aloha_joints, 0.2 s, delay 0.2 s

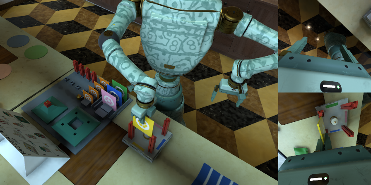R joints 92 10 -90 61 121 -106 19, 574 -60 236, 0 1 -100, -91 41 1, 3. L joints 79 72 -82 131 -132 106 -154, 348 296 217, -1 -1 -100, 0 -100 1, 110. Torso joints 357. Base. Camera 1108 12 1009, -66 -12 -74, -23 97 5
[1.372, 1.257, -1.424, 2.291, -2.306, 1.844, -2.694, 1.00, 1.613, 0.173, -1.569, 1.060, 2.114, -1.850, 0.325, 0.03, 0.357, 0.000, 0.000, 0.000]

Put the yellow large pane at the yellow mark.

[1.372, 1.257, -1.424, 2.291, -2.306, 1.844, -2.694, 1.00, 1.498, 0.150, -1.575, 1.002, 1.981, -1.739, 0.245, 0.00, 0.357, 0.000, 0.000, 0.000]
